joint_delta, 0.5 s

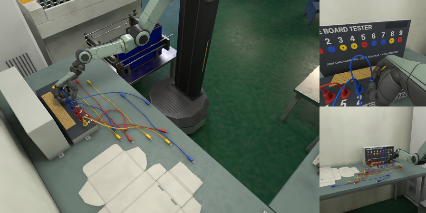R joints 9 33 62 22 -47 25, 853 -15 818, 32 55 -78, 87 -48 1, 0, tips 24 42 128, 27 68 130, 8 54 76, -14 51 67. Torso joints 595. Base. Camera 999 916 1761, -41 -48 -78, -76 66 0

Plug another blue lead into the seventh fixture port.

R499502481504515493499t504527483i504475480m500500500r500500500 B500500500
